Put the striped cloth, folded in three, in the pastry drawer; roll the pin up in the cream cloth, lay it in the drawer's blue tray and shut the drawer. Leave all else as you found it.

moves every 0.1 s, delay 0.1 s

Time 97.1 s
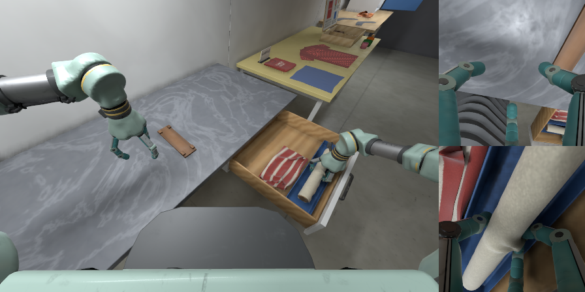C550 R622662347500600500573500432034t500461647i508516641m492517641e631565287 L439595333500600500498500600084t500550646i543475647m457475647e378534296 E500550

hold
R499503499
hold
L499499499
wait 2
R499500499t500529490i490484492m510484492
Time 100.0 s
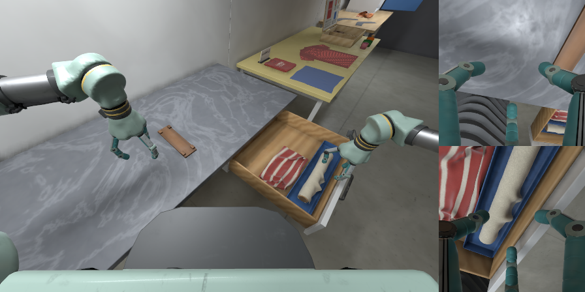C550 R623632335495600504565506425072t500456647i538522647m462522647e644551264 L439596333500600500498500600084t500550646i543475647m457475647e379534296 E500550

R515493431506521512500
R514495433506521512500
R512498436506521512500e501496419
R508504444506520513500e496499430
R504511454505520513500e494503444
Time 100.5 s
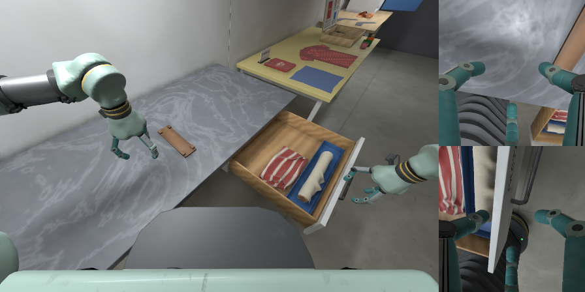C550 R628630309481597516539522411072t500456647i538522647m462522647e647549231 L439596333500600500498500600084t500550646i543475647m457475647e378534297 E500550

R499519467504519514500
R496524477503519515500
R493530485502519516500
R491534491502519516500
R488538495502519517500e502507513
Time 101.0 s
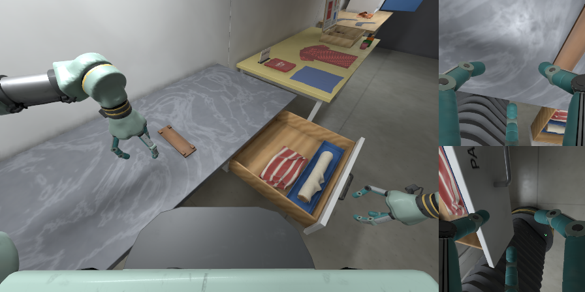C550 R627639298468591528508532405072t500456647i538522647m462522647e645551220 L439596333500600500498500600084t500550646i543475647m457475647e378534297 E500550

R487540498502518517500e504504523
R488537498501517515500e503505525
R491530499501514511500e503506524
R493523499501512508500e502505520
R494519499501509507500e502502523
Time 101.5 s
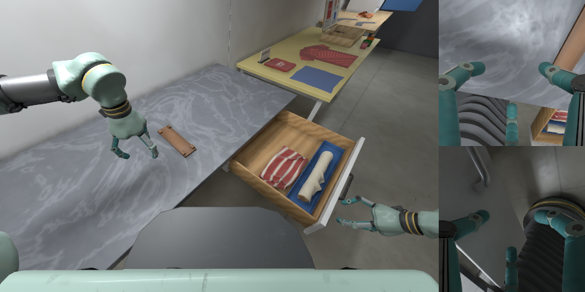C550 R622654298457582538479532408072t500456647i538522647m462522647e646553229 L439595333500600500498500600084t500550646i543475647m457475647e378534297 E500550

R496515498501508506500e502501522
R497509499e501500516
hold
hold
hold
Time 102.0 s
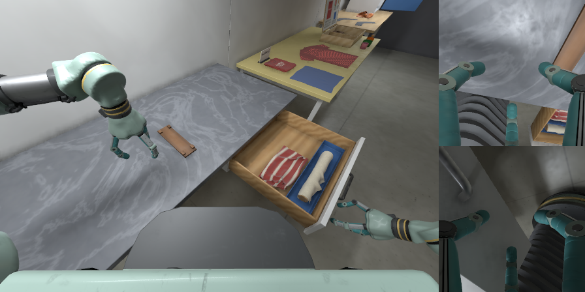C550 R621659298455579542470531410072t500456647i538522647m462522647e647553234 L439595333500600500498500600084t500550646i543475647m457475647e378534297 E500550

hold
hold
hold
R499498500
R498498501
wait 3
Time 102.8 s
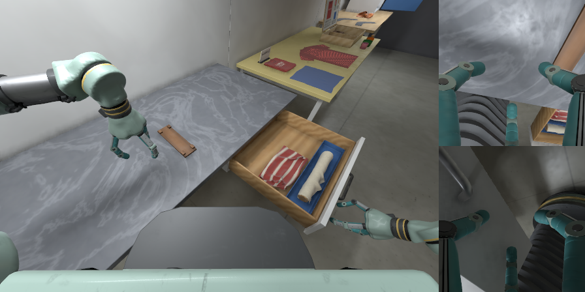C550 R620659298455579542470531410072t500456647i538522647m462522647e647553234 L439595333500600500498500600084t500550646i543475647m457475647e378534297 E500550

R494499504
R490499508
R486499512
R485498513
R484498513
R482498514
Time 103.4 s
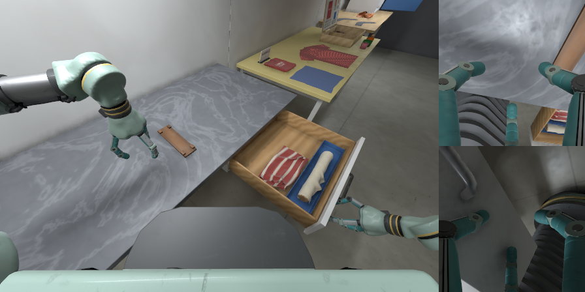C550 R617659301455579542470531410072t500456647i538522647m462522647e647554238 L439595333500600500498500600084t500550646i543475647m457475647e378534297 E500550

R478498518
R474498522
R469498527t500499500m499500500
R464498531
R459498536
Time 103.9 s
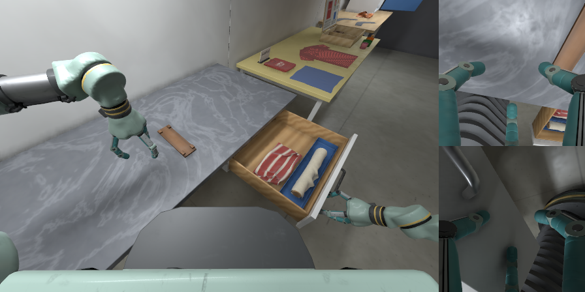C550 R609659309455579542469531410071t500457647i538522647m463522647e647554246 L439595333500600500498500600084t500550646i543475647m457475647e378534297 E500550

R455498540
R452498543
R450498544
R450498545t500498501
R450498545m498499500
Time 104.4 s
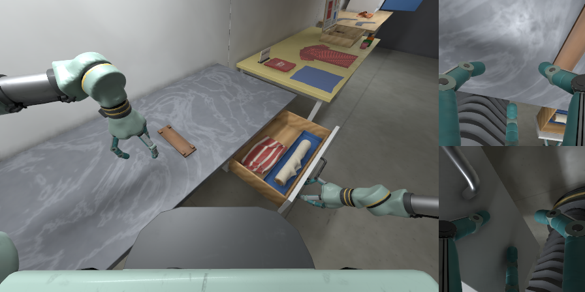C550 R591659326455579542469531410071t500457646i538522647m463522647e641555270 L439595333500600500498500600084t500550646i543475647m457475647e378534297 E500550

R450498545
R450498545t500497500
R450498545
R451498544
R454498542
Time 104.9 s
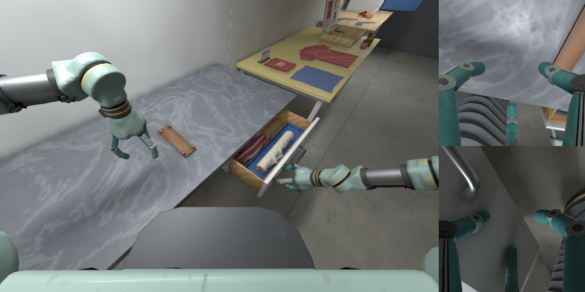C550 R572659344455579542469531410071t500457646i538522647m462522647e629557293 L439595333500600500498500600084t500550646i543475647m457475647e378534297 E500550

R457498539500500500500m498500500
R462498534
R465497531
R469497527t500497501
R473497524
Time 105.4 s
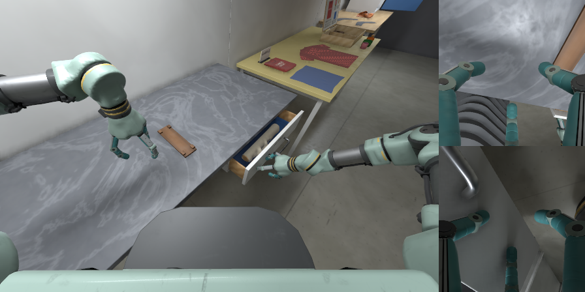C550 R556659358455579542469530410072t500456646i538522647m462522646e616557307 L439595333500600500498500600084t500550646i543475647m457475647e379534297 E500550

R477498520
R481498517
R484498514t500498500m499501500
R487498512
R488498511m500501500
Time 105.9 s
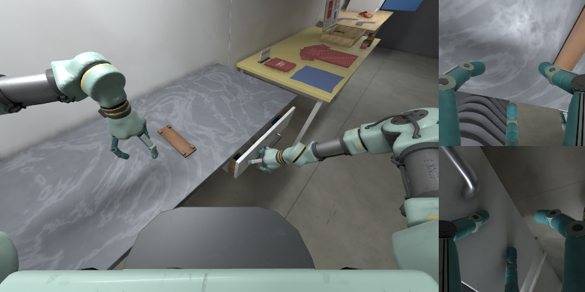C550 R549659365455579542469531410073t500455647i538522647m461522646e609557312 L439595333500600500498500600084t500550646i543475647m457475647e379534296 E500550

R489498510
R490498508t500498500
R493498507
R494498505m500499500
R495498504
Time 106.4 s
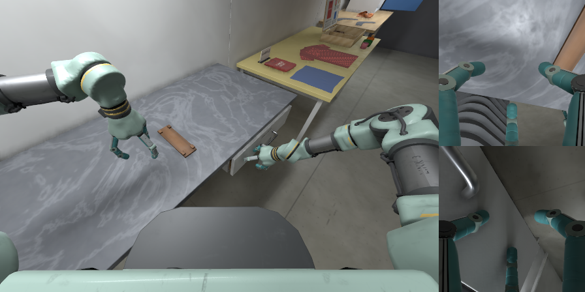C550 R544659369455579542469530410073t500456647i538522647m461523646e604557315 L439595333500600500498500600084t500550646i543475647m457475647e379534296 E500550

R495498504
R495498504
R495497504t500499500
R495497504m501500500
R495498504
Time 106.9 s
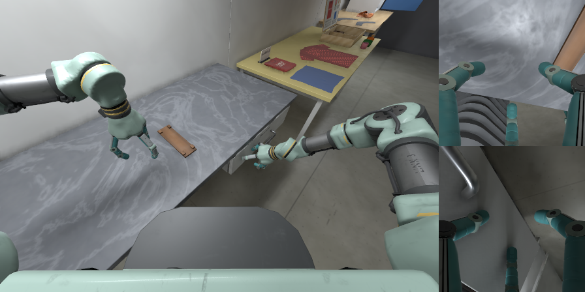C550 R543659370455579542469531410073t500456647i538522647m462522646e602557316 L439595333500600500498500600084t500550646i543475647m457475647e379534296 E500550

R495498504
hold
R497498502m499499500
hold
Rt500497501
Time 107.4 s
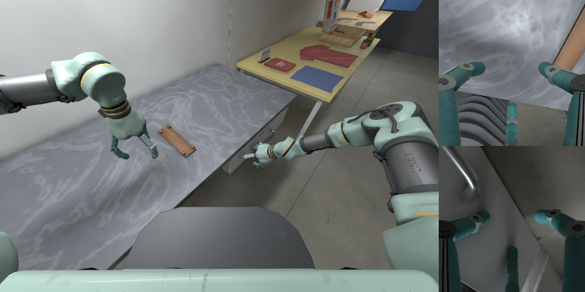C550 R542659371456579542469531410071t500457646i538522647m463523646e601557317 L439595333500600500498500600084t500550646i543475647m457475647e378534297 E500550

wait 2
R507496491t500496501m498498501
R519493481500498500500
R533485468
R542477461501498500500t500501500m501500500
R539467462t500502499
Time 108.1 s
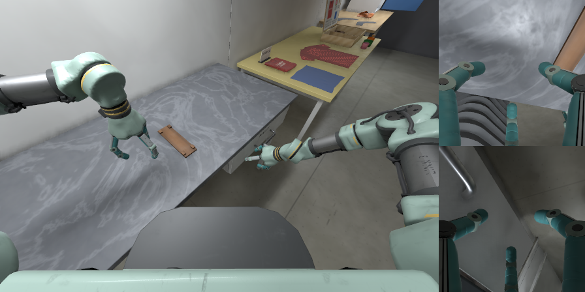C551 R550655363455579542470531410074t500454647i538522647m461521647e611553311 L439595333500600500498500600084t500550646i543475647m457475647e379534296 E500550

R532461469
R525458476e530466472
R521457480e526471472
R517461483e525477471
R510473488e516486481
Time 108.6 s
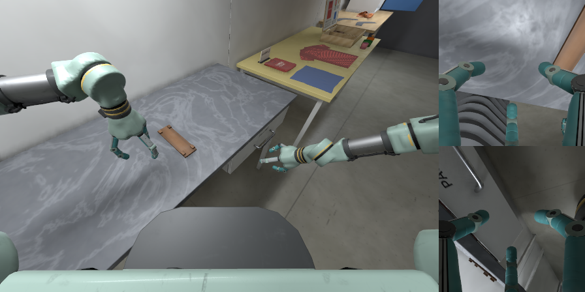C550 R561639354455579542471532410072t500456646i538522647m462522647e625541298 L439595333500600500498500600084t500550646i543475647m457475647e379534296 E500550

Re507494491
hold
hold
hold
hold
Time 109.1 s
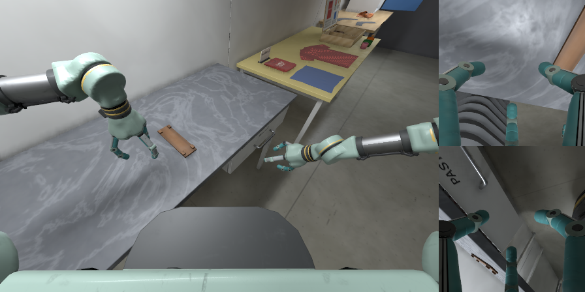C550 R562636352455579542471532410072t500456646i538522647m462522647e627540295 L439595333500600500498500600084t500550646i543475647m457475647e379534297 E500550

hold
hold
hold
hold
hold
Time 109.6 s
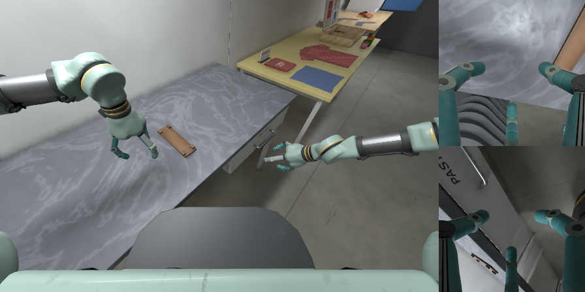C550 R562636352455579542471531410072t500456646i538522647m462522647e627540296 L439595333500600500498500600084t500550646i543475647m457475647e379534297 E500550

hold
hold
hold
hold
hold
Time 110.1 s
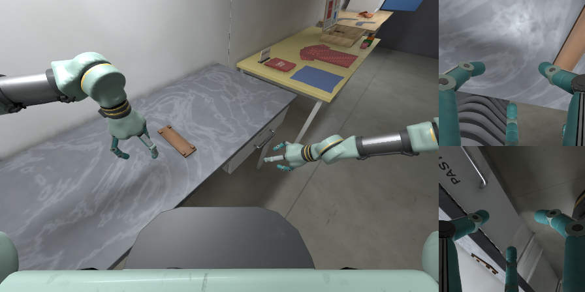C550 R562636352455579542471531410072t500456646i538522647m462522647e627540295 L439595333500600500498500600084t500550646i543475647m457475647e379534296 E500550

done
